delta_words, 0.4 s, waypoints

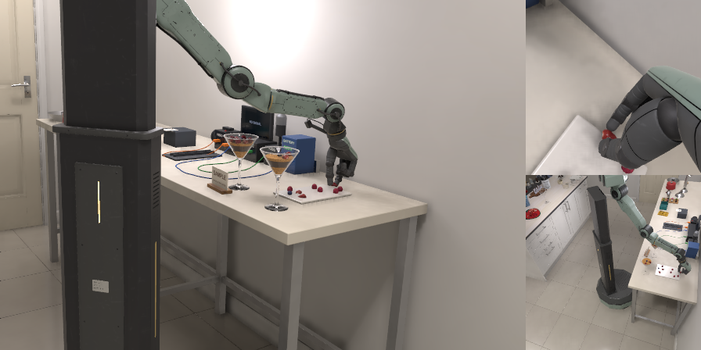R 270 448 1871, -18 97 -16, 73 24 65, 5, tips 19 39 149, 21 72 150, 8 53 88, -13 48 79. Base. Camera 478, 1 23 97, 100 -5 0

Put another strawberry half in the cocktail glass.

R up 22 tipaway 0 close 3t500502500i500498499m500500500r500500499 B500500500
